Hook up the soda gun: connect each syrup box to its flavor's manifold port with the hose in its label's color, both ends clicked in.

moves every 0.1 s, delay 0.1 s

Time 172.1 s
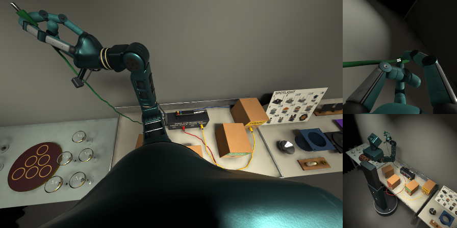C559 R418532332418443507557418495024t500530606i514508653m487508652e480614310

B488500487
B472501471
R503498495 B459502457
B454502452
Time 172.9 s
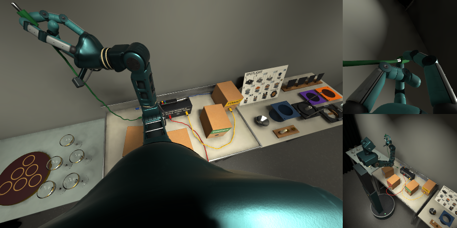C559 R418531333418443507557418494024t500530606i514508653m487508652e478614313

hold
hold
hold
R505496491
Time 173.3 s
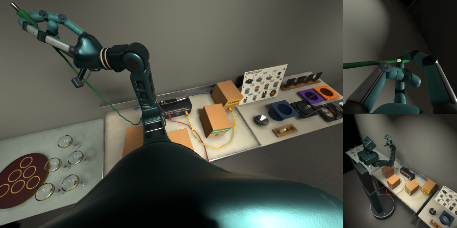C560 R418533332418443508556418495024t500530606i514508653m487508652e481614307

hold
hold
hold
hold
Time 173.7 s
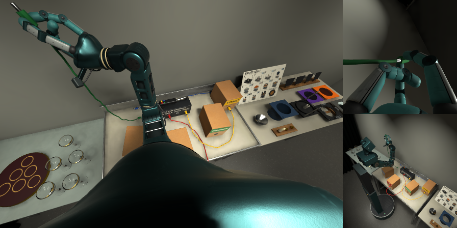C559 R418532332418443507557418494024t500530606i514508653m487508652e480614311

hold
hold
hold
hold
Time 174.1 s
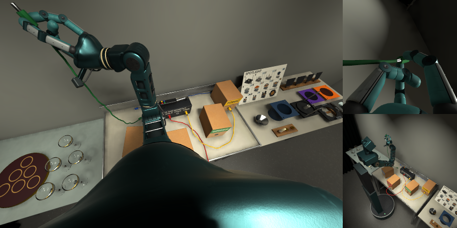C559 R418532332418443507557418495024t500530606i514508653m487508652e480614310

hold
hold
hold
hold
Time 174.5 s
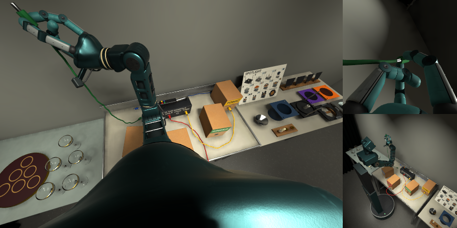C559 R418532332418443507557418495024t500530606i514508653m487508652e480614310

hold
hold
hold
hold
